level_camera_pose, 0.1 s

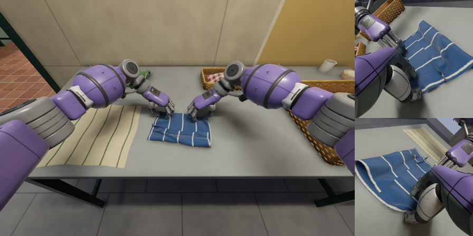R 102 445 390, -2 100 0, -98 -2 -17, 37, tips 15 20 124, 21 70 124, 4 74 125, -13 79 121. L -71 445 406, 3 100 0, -98 3 18, 27, tips 16 -31 123, 21 -71 125, 4 -75 125, -12 -78 122. Base. Head 0 49. Camera 459, 0 75 66, 100 0 0
R525611347498600500402498483037t500500500i500500500m500500500r500500500 L482611352503600500402503518027t500500500i500500500m500500500r500500500 B500500500 E500500

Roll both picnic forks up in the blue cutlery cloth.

R525612347497600500402497482044t500496500i500507501m500503500 L482612352503600499402503518048t499515502i500494501m500497501
